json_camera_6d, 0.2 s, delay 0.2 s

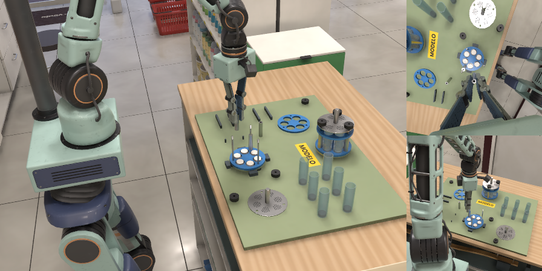R 89 -57 1274, 7 82 57, -75 42 -51, 10. Base. Camera 832, -7 -82 -56
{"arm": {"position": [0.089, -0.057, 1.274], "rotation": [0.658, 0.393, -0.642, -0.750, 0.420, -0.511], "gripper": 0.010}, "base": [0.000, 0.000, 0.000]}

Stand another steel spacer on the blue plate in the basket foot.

{"arm": {"position": [0.078, -0.044, 1.231], "rotation": [0.658, 0.391, -0.643, -0.750, 0.414, -0.516], "gripper": 0.006}, "base": [0.000, 0.000, 0.000]}
